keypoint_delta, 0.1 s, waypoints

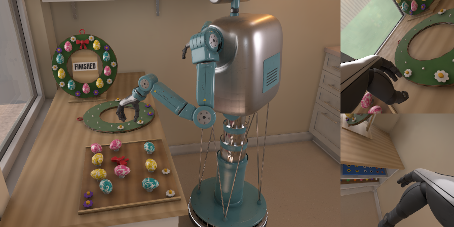R 125 518 1810, 0 100 0, -77 0 64, 96, tips 15 -12 123, 21 106 124, 4 106 125. L -195 634 1228, 0 100 1, 97 0 -23, 38, tips 15 -20 124, 24 -73 125, 6 -73 125. Base. Camera 719, 0 44 90, 100 1 0

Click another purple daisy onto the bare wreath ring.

R500501500500499500500499500 L476500397497500514503500482t500500500i500500500m500500500
